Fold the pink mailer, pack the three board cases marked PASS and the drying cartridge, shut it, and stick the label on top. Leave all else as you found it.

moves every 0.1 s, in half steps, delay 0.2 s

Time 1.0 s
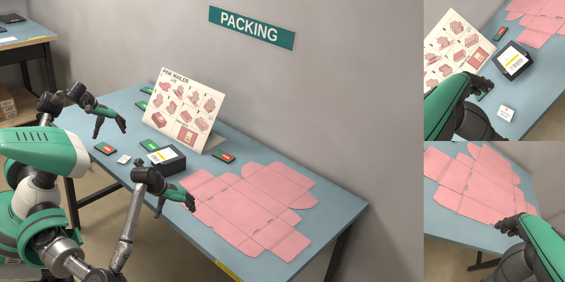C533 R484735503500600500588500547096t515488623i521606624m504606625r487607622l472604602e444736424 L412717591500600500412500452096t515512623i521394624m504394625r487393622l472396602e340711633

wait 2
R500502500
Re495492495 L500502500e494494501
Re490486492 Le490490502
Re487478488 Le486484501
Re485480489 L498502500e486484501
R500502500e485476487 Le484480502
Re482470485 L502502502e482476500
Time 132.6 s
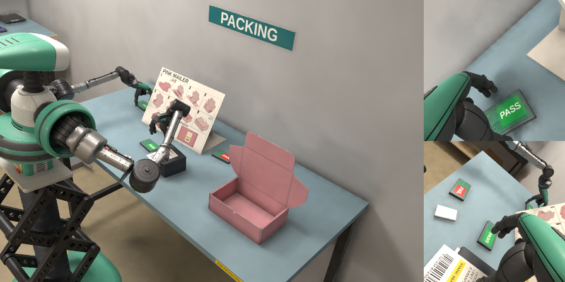C533 R460731612495600506434492574078t515500625i523593626m506593626r490540566l478539560e458712518 L422761743502600501422502437076t515499625i524407626m506408625r490460566l479461559e339715673

hold
hold
hold
L498502500t500499500i500501500m500503500
L498500500t500497500i500503500m500505500
L498498500m500505500
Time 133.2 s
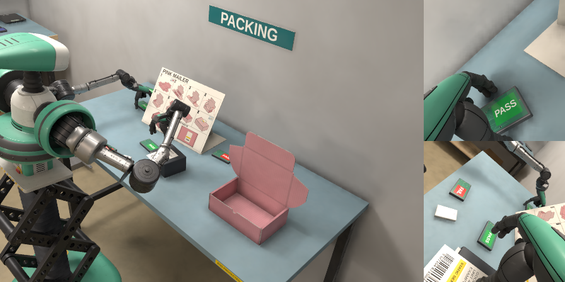C533 R460731612495600506434492574078t515500625i523593626m506593626r490540566l478539560e458712518 L423764743502600501422502437077t515499625i524407626m506408625r490460566l479461559e339715673

Lt500496500i500503500m500505500
Lt500496500i500503500m500505500
Lt500496500i500503500m500505500
Lt500496500i500503500m500505500
Lt500496500i500503500m500505500
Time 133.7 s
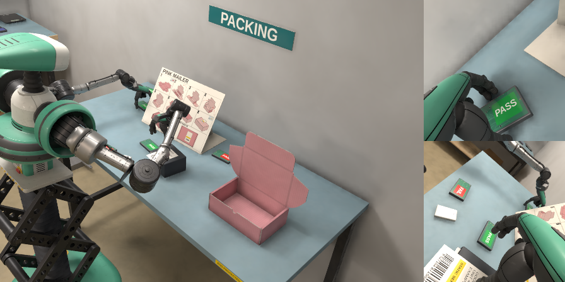C533 R460731612495600506434492574078t515500625i523593626m506593626r490540566l478539560e458712518 L422764743502600501422502437068t515496625i524411626m506415625r490460566l479461559e339716673

Lt500496500i500503500m500505500
Lt500496500i500504500m500505500
Lt500496500i500504500m500505500
Lt500501500i500504500m500501500
Li500504500
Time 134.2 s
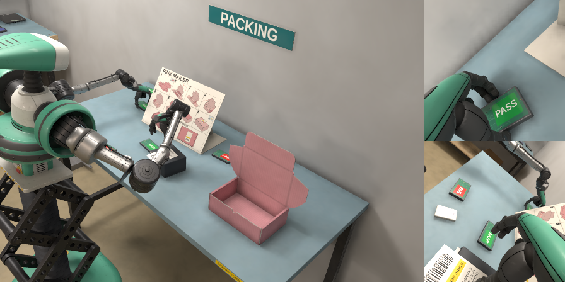C533 R460731612495600506434492574078t515500625i523593626m506593626r490540566l478539560e458712518 L422764743502600501422502437057t515491625i524416626m506422626r490460566l479461559e339716673

Li500505500
Li500505500
L498498500i500506500
Li500501500
Lt500491500i500504499m500504499r500500499
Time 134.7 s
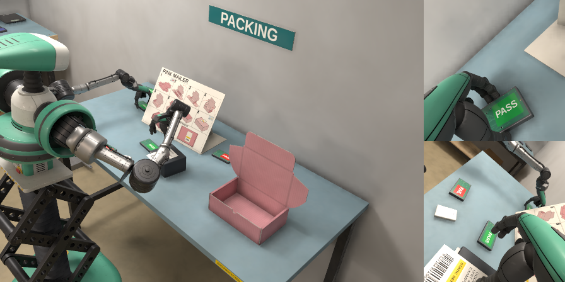C533 R460731612495600506434492574078t515500625i523593626m506593626r490540566l478539560e458712518 L422764743502600501422502437055t515493625i524423626m506423626r490460566l479461559e339716673

Lt501482499i499507499m500508498r500500497l500500497
Lt501477497i499510498m500510497l501500497
Lr500500497
R497500503502508500500i500501500 L500482500t501478497i499512497m500511497r500500497l501499498
R488502511504522501500t500505500i500498500m500497499r500500499l501500499 L500450500l500500498
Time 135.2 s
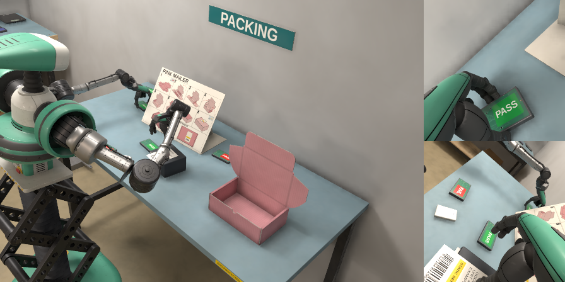C533 R460731612495600506434492574078t515500625i523593626m506593626r490540566l478539560e458712518 L422764743502600501422502437051t515490625i524424626m506424625r490460564l479461557e339716673

R483506516504534501500t501500500i500501500m500500499 L500422500i499512498r500500497l500500498
R482506518504540501500t500505500i500498500m500497500r500500499 L500412498r500500497l500500498
R482506520506540499500t500499500i500500499m500501501r500500501 L498414498
R482506520508538500500r500500501l500500501 L498414500t502478497r500499498l500499498
R482508520506538501500i500501500m500502500 L500434500
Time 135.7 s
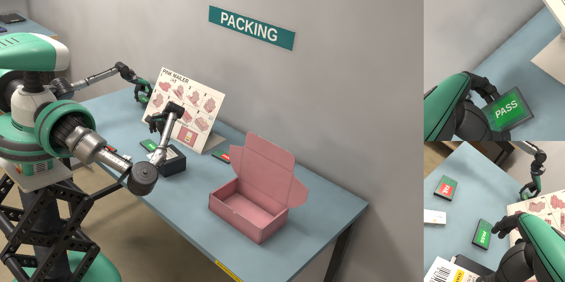C533 R458732615496599510450490586075t515502625i523593626m506591625r490540566l479539559e456712514 L422751743502600502423503437051t515490624i524425625m507425625r490460560l479460554e338713675

R482508518506540501500 L500464500
R480506519506540501500 L500490498r500499499l500499499
R480506519506538501500
R482506520506538501500
R482506520506538501500 Lr499499499
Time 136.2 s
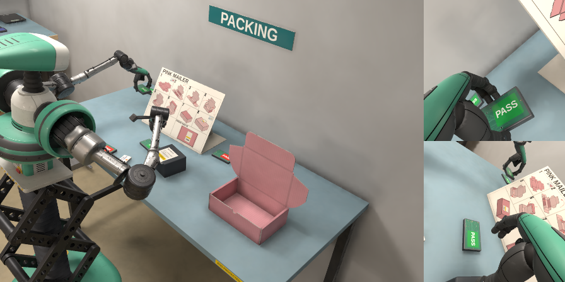C533 R453734620500599516482484597076t515502625i523593625m506593625r490540567l479539560e455711508 L422738743502600502423503437051t515490624i524425625m507425625r490459558l478459552e338708676

R482506520506540501500
R482508520506540499500
R482506520506540499500
R482506520506538499500
R482506520506538501500
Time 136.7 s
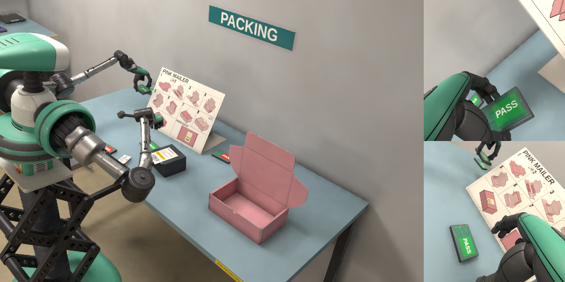C533 R449736626506598520515479597076t515502625i523593626m506593625r490540567l479539560e453716511 L422738743502600501423503437051t515490624i524425625m507425625r490458556l478459551e338709676

R482506520506540501500
R482506520506540501500
R484506520506540499500
R484506520506540499500
R482506522506540499500
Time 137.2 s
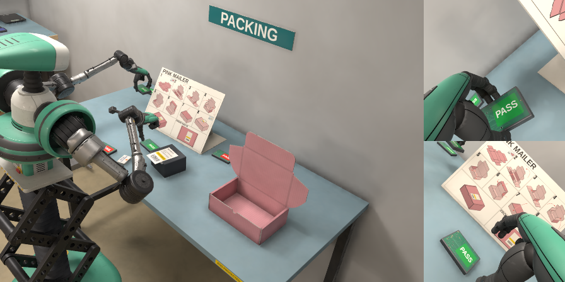C533 R445737631512597522546474585076t515502625i523593626m506593625r490540567l479539560e449728522 L422738743502600502423503437051t515490624i524425625m507425625r490458556l478459551e338709676

R482506522506538499500
R482506522504538499500
R487504515504530501500
R492502508502516500500
hold
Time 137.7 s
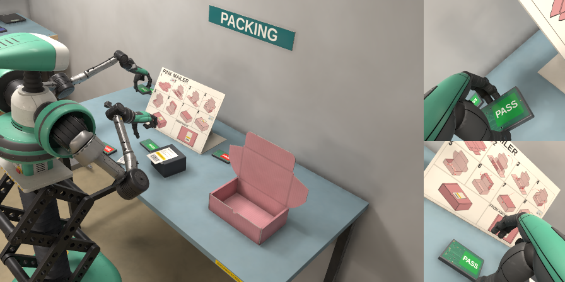C533 R441738636520596522571470563076t515502625i523593626m506593625r490540567l479539560e443737538 L422738743502600502423503437051t515490624i524425625m507425625r490458556l478459551e338709676

hold
R510522510492500510500
R520544524482500518500
R525558531477500524500
R525560529479500523500e499496531
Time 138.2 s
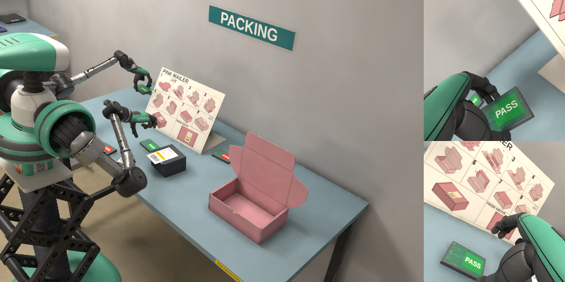C533 R440740638520596519576472558076t515502625i523593626m506593625r490540567l479539560e441738542 L422738743502600502423503437051t515490624i524425625m507425625r490458556l478459551e338709676

R519564522484500518500
R514562515488500513500
R506556507
R502544502
R500532500500500500500
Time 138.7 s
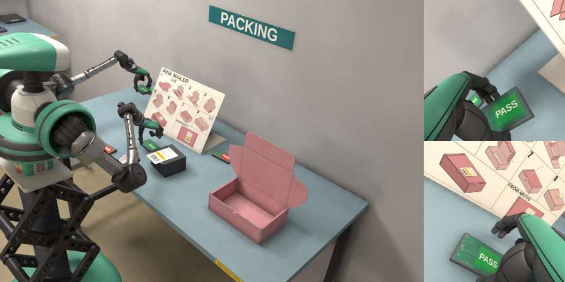C533 R445756644503600503579496561076t515502625i523593626m506593625r490540567l479539560e439739548 L422738743502600501423502437051t515490624i524425625m507425625r490458556l478459551e338709676

R500524500
hold
R500508498
hold
hold
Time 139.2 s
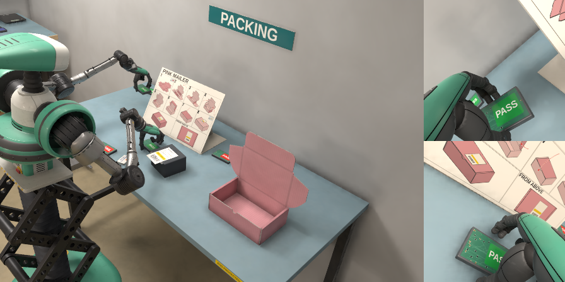C533 R445763644502600502579498561077t515501625i523592626m506593625r490540567l479539560e438740546 L422738743502600502423503437051t515490624i524425625m507425625r490458556l478459551e338709676

R500504498t500504500i500496500m500495500 Lt503478497r500499499
R498500498
Ri500496500m500495500
Rt500504500i500496500m500495500
Rt500504500i500496500m500495500
R502500500t500505500i500496500m500495500
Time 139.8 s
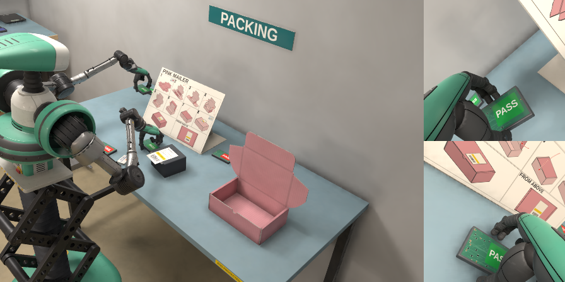C533 R445763644501600501579498561070t515503624i523588626m506588625r490540567l479539560e438740546 L422738743502600501423503437051t517490624i524425625m507425625r490457556l478459551e338709676

Rt500505500i500496500m500495500
Rt500505500i500495500m500495500
Rt500505500i500495500m500495500 Lt500478497m499510498
Rt500505500i500495500m500495500
Rt500506500i500495500m500495500
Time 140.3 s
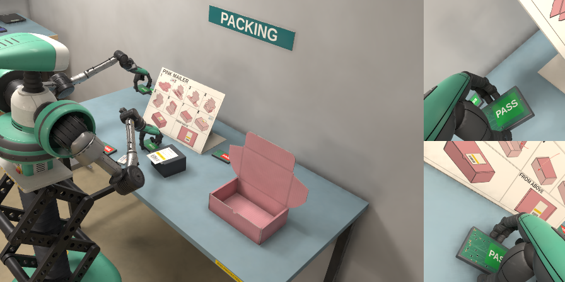C533 R445763644502600502579498561059t515506624i523581626m506580626r490540567l479539560e438740546 L422738743502600502423503437051t517490624i524425625m506425625r490457556l478459551e338709676

Ri500495500m500495500
Rt500501500i500495500m500500499
Rt501505500i500498500m500498499r500500499
Rt501513499i500496499m500494498r500500498l500500498
Rt501521498i499492498m500490498r500500497
Rt501523498i499491498m500490498r500500497l501500497
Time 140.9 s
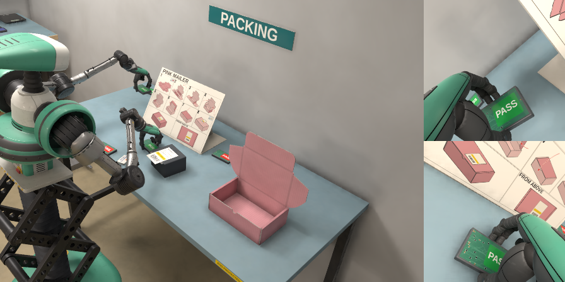C533 R445763644502600502579498561053t515507624i524575626m506576625r490540566l479539560e438740546 L422738743502600501423503437051t516490624i524425625m506425625r490457556l478459551e338709676

Rt501524497i499489498m500489497r500500497
R500500500r500500497l501501497
Rr500500497
Rr500500497l500500498
Rr500501497l500500498e482512502
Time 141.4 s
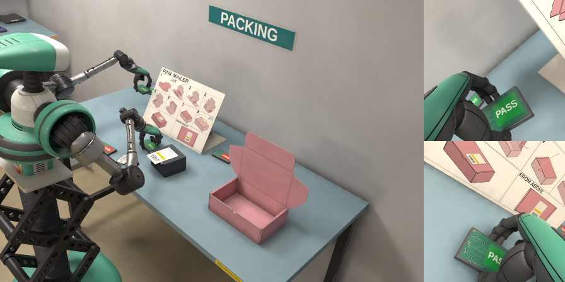C533 R445763644502600502579498561051t515509624i524575625m506575625r490540562l479540555e438740546 L422738743502600501423503437051t516490624i524425625m506425625r490457556l478459551e338709676

Re462526504
Rr500501498l500501498e448532507 Lt499478497
Re460524505
Rr500501498l500501498
hold
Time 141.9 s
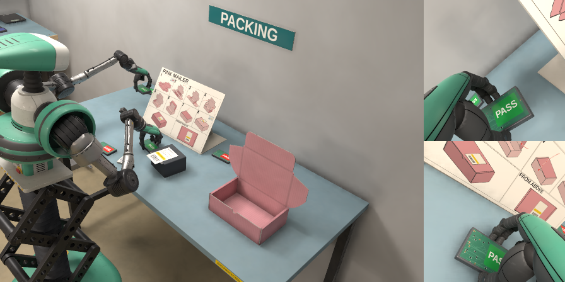C533 R445763644502600502579498561051t515509624i524575625m506575625r490541558l478540553e432744547 L422738743502600501423503437051t515490624i524425625m506425625r490457556l478459551e338709676

hold
R495454495505500495500r499501499l500501500
R489412488510500488500
R481394480518500480500 Lt502478497m500511497
R479412470523500476500
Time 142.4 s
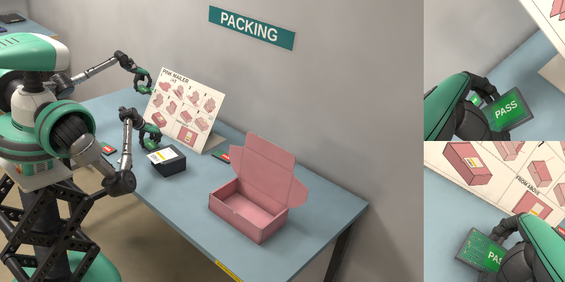C533 R445758644504600504579495561051t515509624i524575625m506575625r490542556l478542551e430745547 L422738743502600501423502437051t514490624i524425625m506425626r490457556l478459551e338709676

R499432449522498479500
R530448432515498484500
R562468421507496492500e531482407
R578484419500496500500e532472403
R585494420495496503500
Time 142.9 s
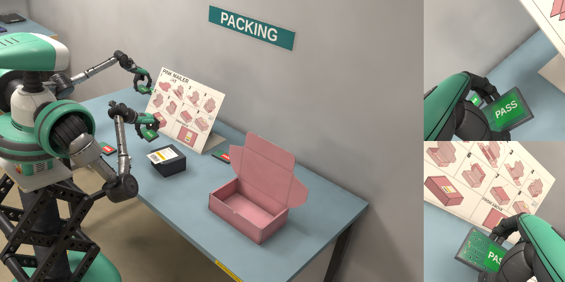C533 R447739633520596519576472559051t515509624i524575625m506575625r489542556l478542551e433744539 L422738743502600501423503437051t515490624i524425625m506425625r490457556l478459551e338708676

R585494422495498503500
R585494422495498503500
R587492419495498503500
R587492419495498503500
R587492421495496503500 Lt503478497
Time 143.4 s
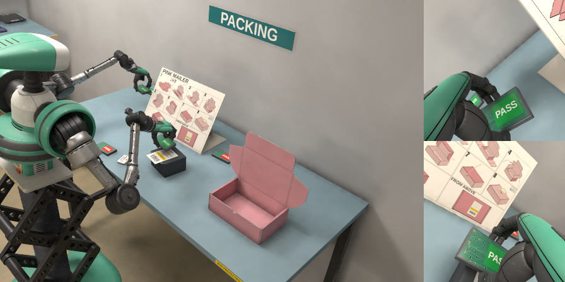C533 R468737612517597517575476562051t515509624i524575625m506575625r489542556l478542551e439736515 L422738743502600501423503437051t515490624i524425625m506425625r490457556l478459551e338709676

R587494421495496503500
R585492422497498503500
R585492422497498503500
R587492421495498503500
R589492419495498503500
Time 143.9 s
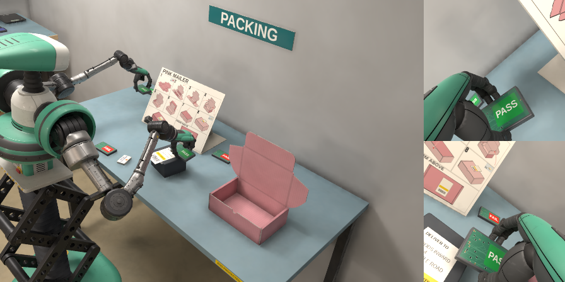C533 R489736592513598514574481565051t515509624i524575625m506575625r489542556l478542551e437728498 L422738743502600501423503437051t516491624i524425625m506425625r490457556l478459551e338709676

R589492419495498503500
R587494419495498503500
R587494421495498503500
R587492421495498503500t503523497r500501500
R587492421495496503500
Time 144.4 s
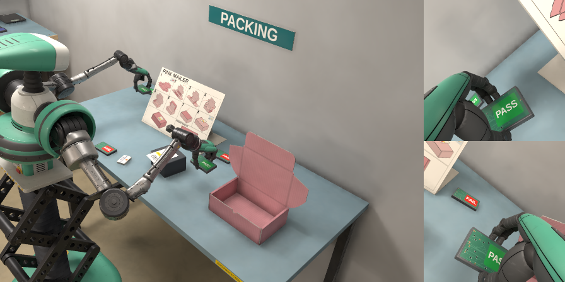C533 R511735572509599509573487567051t515509624i524575625m506575625r489542556l478542551e437724494 L422738743502600501423503437051t516491624i524425625m506425625r490457556l478459551e338709676

R587492419
R589492419497498503500 Lt500478497
R589492419495498503500
R587494421495498503500
R583498422494498501500t500523497
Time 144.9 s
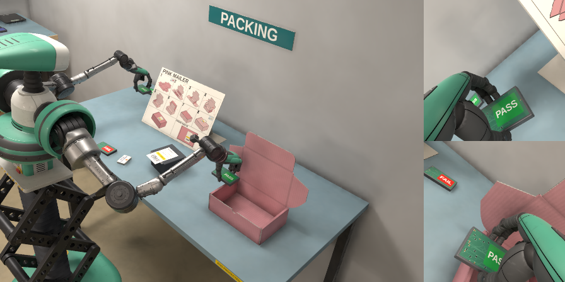C533 R533734551505600506571492570051t516509624i524575625m506575625r490543556l478542551e443716494 L422738743502600502423503437051t516491624i524425625m506425625r490457556l478459551e338709676

R580502425496498501500
R562534437496500501500e531466528
R542572458e521498530
R520600479e505524523
R509604496e501534522
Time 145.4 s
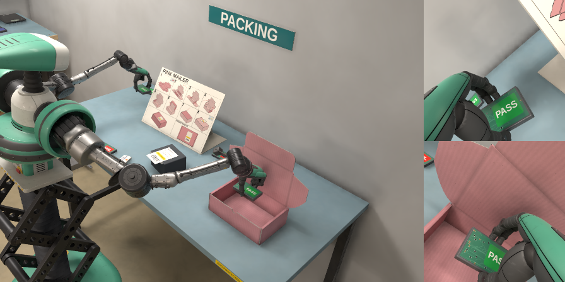C533 R551738534502600503570497572051t515509624i524575625m506575625r490543556l478542551e454703500 L422738743502600502423503437051t515491624i524425625m506425625r490457556l478459551e338709676

R502590500
R500568502
R500544500
R500530500
R498516500
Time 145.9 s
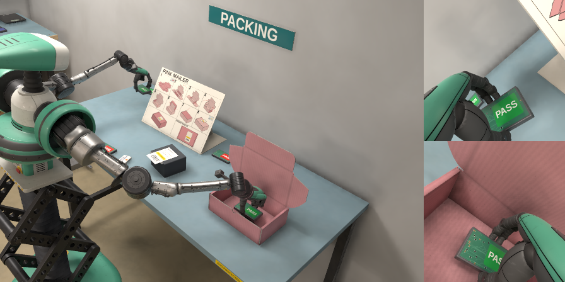C533 R553759533502600502570497572051t515509624i524575625m506575625r490543556l478542551e454709505 L422738743502600501423502437051t515491624i524425625m506425625r490457556l478459551e338708676

hold
hold
R500498500
hold
Rt500514499i500494499m500494499 L498496484502502498500
Rt500502500i500499500m500499500 L492490446503510495500e451534503
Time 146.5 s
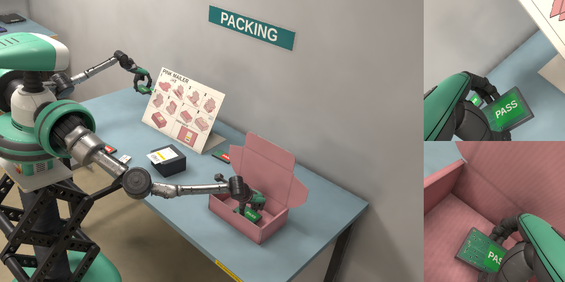C533 R553762533503600502570497572051t515509624i524575625m506575625r490543556l478542551e454711506 L422738743502600501423503437051t515491624i524425625m506425625r490457556l478459551e338708676

Rt500499500i500501500m500501500 L484484409503516493500
R498494498t500499500i500501500m500501500 L482482389502520491500
R498478498t500499500i500502500m500502500 L487482386502520491500
R500440500t500498500i500503500m500502500 L498486388501518494500
R498404500t500494500i500510500m500510500r500499502l500499502 L508490388499518496500
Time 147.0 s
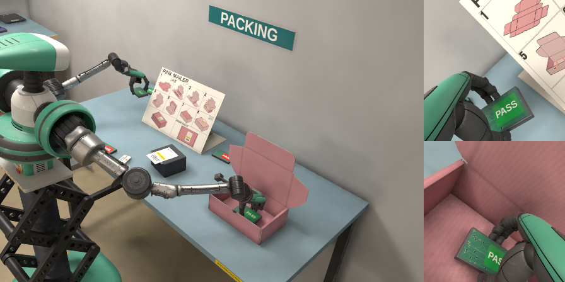C533 R553762533503600502570497572055t515507624i524577625m507577626r490543556l478542551e454711506 L420735726508600504417509445051t515491624i524425625m506425625r490457556l478459551e327717676

R495384503t500493500i500512500m500513500r500497504l500499503 L518492389499516496500
R483388508t500497500i500510500r501497505l501498505 L522494389501516496500
R464394520t500501500r500499506l501499503 L525494390501516496500
R439412538500502500500r500500504 L525494390502516498500
R417432551502506500500r500501503l500500502e463518455 L525494390500516498500
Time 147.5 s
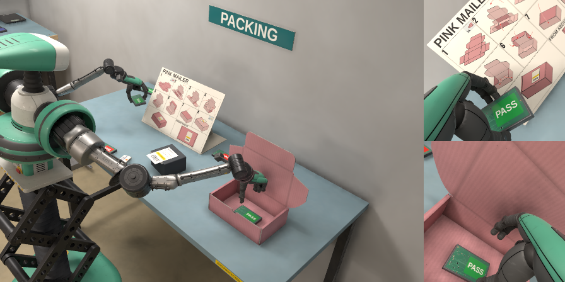C533 R551738534503600502570496571074t515501624i524590625m507590626r490540561l478540555e454704501 L424733698513599504410514458051t515491624i524425625m506425625r490457556l478459551e321724673

R405448554504508499500r500500502 L525494390501516496500
R403456550504508499500r500500502 L525494392501516496500
R403454550502508500500l500500501 L525494392501514496500
R403456552502508500500 L525494392500514498500
R401456553502508500500l501500501 L525494390499516496500
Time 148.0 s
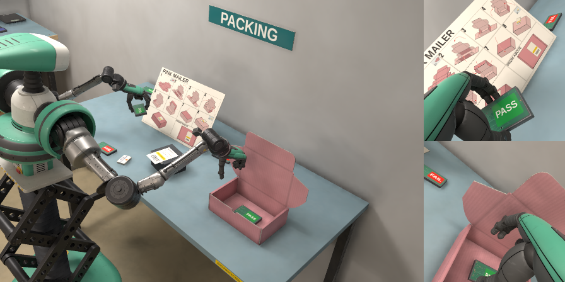C533 R531722545505600503574494567073t515503624i524590625m507590626r490540565l478540558e445709491 L430731671517599504406517471051t515491624i524425625m506425625r490457556l478459551e325729669

R401456553502508500500 L525494392501516496500
R403454552502508502500 L523494390501516496500
R403456552502508502500l500499501 L523494392501514496500
R418462545502508500500 L525494392501516496500
R451478527 L525494392501516496500e547498473
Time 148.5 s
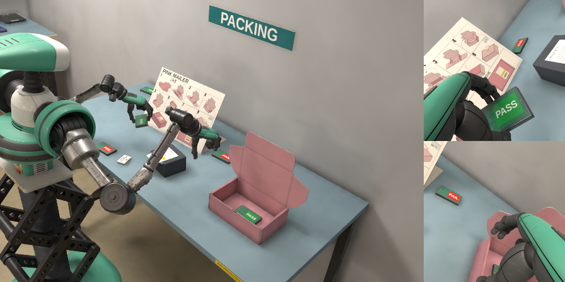C533 R507710558507600504579492561073t515503624i524590625m507591626r490540566l479540559e441714490 L436730643520598502404520483051t515491624i524425625m506425625r490457556l478459551e334732663

L525494392501516496500e548480487
R500500500 L525494392501514496500e551476489
L520496407502512498500
L511496446502508498500
L502498483
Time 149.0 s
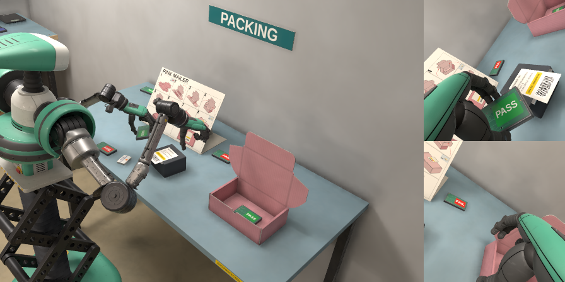C533 R498706563508600505580491559073t515503624i524590625m507591626r490540566l479539560e442713491 L443729616524597500403524496051t515491624i524425625m506425625r490457556l478459551e346730658

hold
hold
hold
hold
B500500501
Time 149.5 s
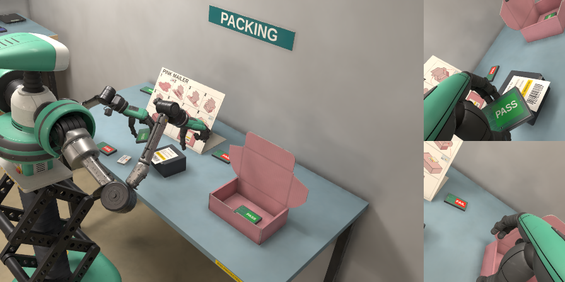C533 R498706563508600505580491559073t515503624i524590625m507591626r490540566l479539560e442713491 L444728612525597500403525498051t515491624i524425625m506425625r490457556l478459551e349730656

B501502507
B503504517
B504506528
B506508537
B507511547
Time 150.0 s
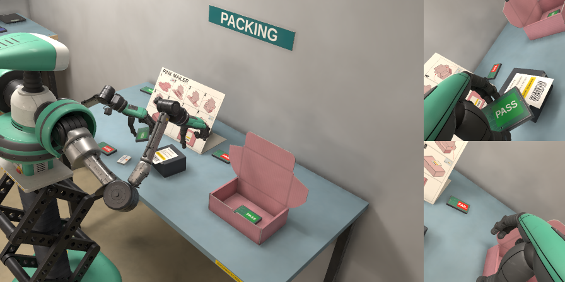C533 R498706568507600505579491561073t515503624i524590625m507591626r490540566l479539560e443714493 L442728615524597501403525496051t515491624i524425625m506425625r490457556l478459551e347730657

B508513556
B509515564
L498498500 B510517570
B511518576
B511519582
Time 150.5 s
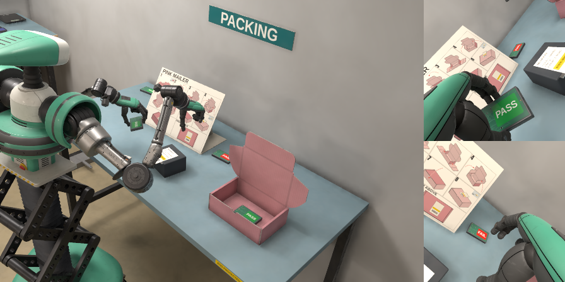C533 R493706603506600506566491574073t515503624i524590625m507591626r490540566l479539560e452713517 L430728639524597506406524478051t515491624i524425625m506425625r490457556l478459551e330730662

B511520585
B512521587
B512521588
B512521588
B511521586
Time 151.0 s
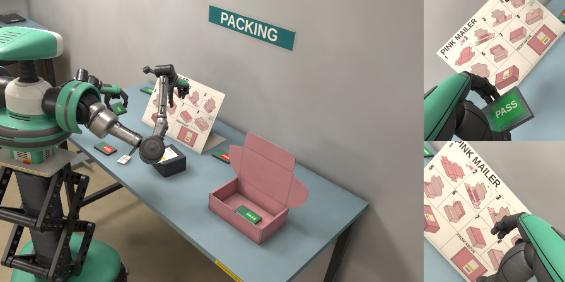C533 R473706655504600508542491590073t515503624i524590625m507591626r490540566l479539560e458713559 L402728671521597512416524452051t515491624i524425625m506425625r490457556l478459551e301730664

B511520583
B511518579
B510517573
B509515566
B508514559
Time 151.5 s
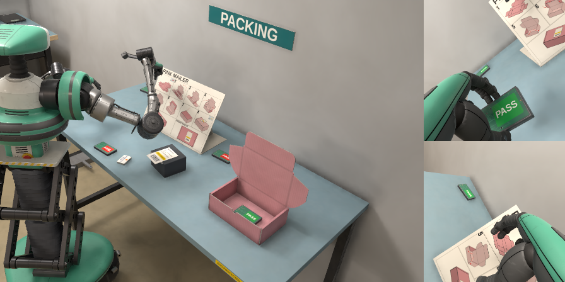C533 R438706698502600509514491599073t515503624i524590625m507591626r490540566l479539560e452713603 L365728693517597518433525430051t515491624i524425625m506425625r490457556l478459551e270730657

B508512551
B507510542
B505507532
B503504522
R503500497 B501502511
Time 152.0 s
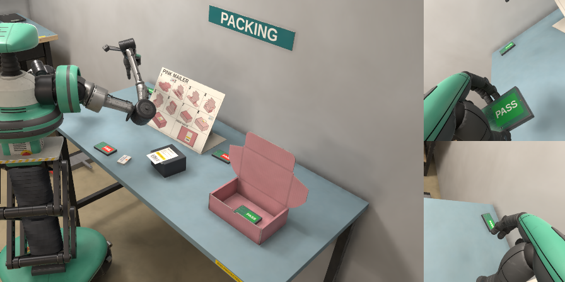C533 R410706720500600509496491600073t515503624i524590625m507591626r490540566l479539560e440713631 L339728702514597520447525419051t515491624i524425625m506425625r490457556l478459551e252730648

hold
hold
hold
hold
hold
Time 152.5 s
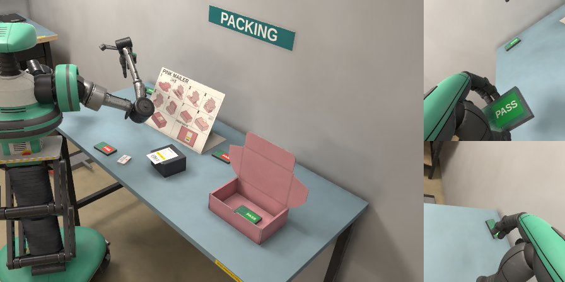C533 R406706722500600509493491599073t515503624i524590625m507591626r490540566l479539560e437713636 L336728702513597521450525417051t515491624i524425625m506425625r490457556l478459551e248730646

hold
Lt502478497m500511496
hold
hold
R508516537498510500500t500498500i500502500m500502500
R518534574498522500500
